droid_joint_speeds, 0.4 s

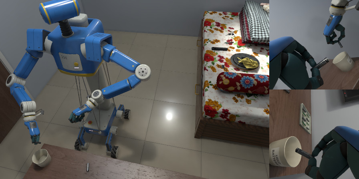R joints 42 36 -49 99 23 -51 3, 653 -52 404, 52 -17 -84, 55 82 17, 0, tips 18 36 106, 19 56 108, 6 45 63. L joints 19 76 -53 134 -29 -31 94, 489 150 437, 53 -32 -79, -68 40 -62, 0, tips 18 -35 106, 19 -55 108, 7 -44 63. Torso joints 649. Base. Camera 1022 735 1429, -65 -21 -73, -24 97 -6

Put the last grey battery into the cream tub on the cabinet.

[0.30, -0.35, -0.27, -0.70, -0.04, 0.10, -0.31, 1.00, 0.000, 0.000, 0.000, 0.000, 0.000, 0.000, 0.000, 0.000, 0.000, 0.00, 0.00, 0.00, 0.01, 0.00, -0.01, -0.01, 1.00, 0.000, 0.000, 0.000, 0.000, 0.000, 0.000, 0.000, 0.000, 0.000, 0.000, 0.000, 0.000, 0.000]
